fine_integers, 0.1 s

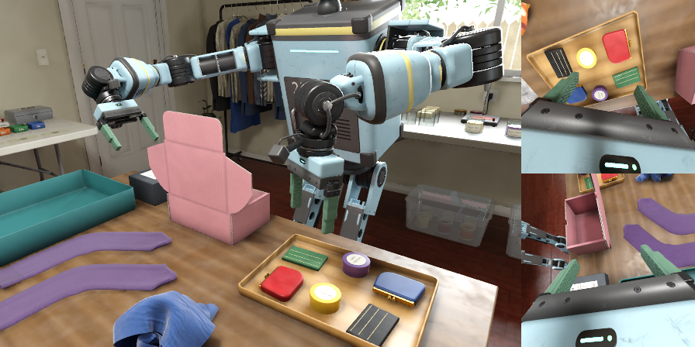R 591 -255 1014, -7 71 -70, 99 11 2, 110. L 556 302 967, 1 -1 -100, -39 -92 1, 100. Base. Camera 1064 647 1277, -69 -64 -35, -68 74 -1
59105,-25525,101445,-16351,-18429,-7085,11000,55587,30233,96652,30676,-6161,186,10000,0,0,0

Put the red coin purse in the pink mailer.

59115,-25512,101417,-16346,-18427,-7090,11000,56092,29713,95153,30143,-8562,275,10000,15,-5,-1
